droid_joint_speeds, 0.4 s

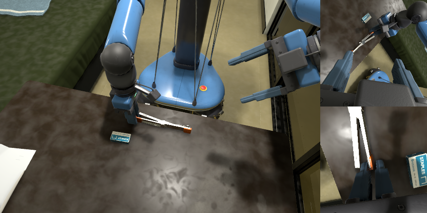R joints -10 55 34 6 -85 101, 716 -77 756, 5 12 -99, 100 -2 5, 12. L joints 12 65 45 52 -109 -36, 731 179 1008, 4 -75 -66, -70 -49 52, 70. Torso joints 536. Camera 1079 87 1335, -59 -13 -80, -24 97 2

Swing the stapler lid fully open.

[0.02, -0.06, 0.24, 0.00, -0.18, -0.01, 0.87, 0.00, 0.00, 0.00, 0.00, 0.00, 0.00, 0.26, 0.000]
